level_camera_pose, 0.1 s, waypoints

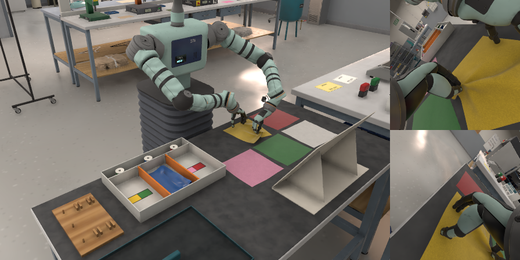R 225 844 1536, 1 100 0, 80 -1 60, 52, tips 13 7 104, 17 71 105, 4 71 105. L 310 825 1426, 0 100 0, 79 0 61, 0, tips 13 -36 103, 16 -47 104, 4 -46 104. Base. Camera 856, 0 50 87, 100 0 0
R556711634501600500580499560052t500500500i500500500m500500500 L578706606500600500579500561000t500500500i500500500m500500500 B500500500

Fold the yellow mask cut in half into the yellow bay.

R556712634501600500580499561035t500506500i500495500m500495500 L578706606500600500579501561000t501487495i500510496m500503499 B500501500
